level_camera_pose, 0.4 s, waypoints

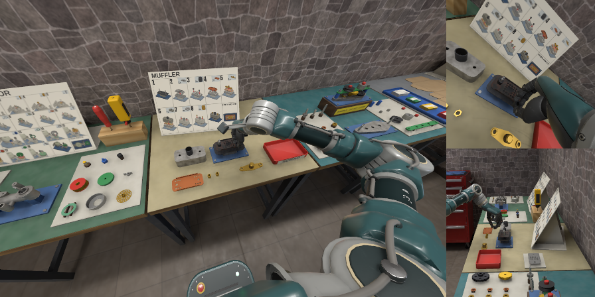R 59 435 411, 0 100 0, -27 0 96, 8, tips 15 35 125, 25 58 126, 6 57 125, -10 42 58, -22 41 52. Base. Head -16 49. Camera 547, 0 75 66, 100 0 0
R515609353500600500473500596008t500500500i500500500m500500500r500500500l500500500 B500500500 E500500

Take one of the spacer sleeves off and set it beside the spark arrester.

R512624339500600500473500596000t503510497i498492498m500497499r499501499l501500500
